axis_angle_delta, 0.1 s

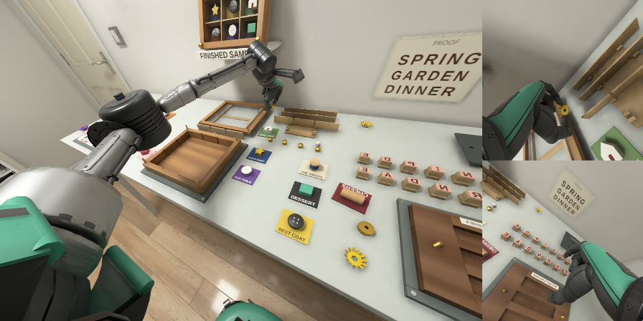R 481 -216 970, 0 0 -100, 100 -1 0, 57, tips 15 -2 124, 15 96 125, 6 43 74, -10 40 66, -22 39 59. L 743 278 869, 2 23 -97, -100 7 0, 14, tips 17 -27 106, 17 -67 108, 6 -44 68, -10 -41 61, -21 -40 55. Base. Head 31 30. Camera 202 47 1164, 57 45 -69, 50 -86 -15

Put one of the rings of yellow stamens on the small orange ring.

right position: 0.0 0.0 0.0; gripper: 5.7; thumb: 0.0 -0.1 0.0; index: 0.0 0.0 0.0; middle: 0.0 0.0 0.0; ring: 0.0 0.0 0.0; little: 0.0 0.0 -0.1
left position: 0.0 0.0 0.0; rotation: -0.30 0.95 0.04 0.1; gripper: 1.2; thumb: 0.0 -0.1 0.0; index: 0.0 0.1 -0.1; middle: 0.0 0.0 0.0; ring: 0.0 0.0 0.0; little: 0.1 0.1 0.1
base: 0.0 0.0 0.0
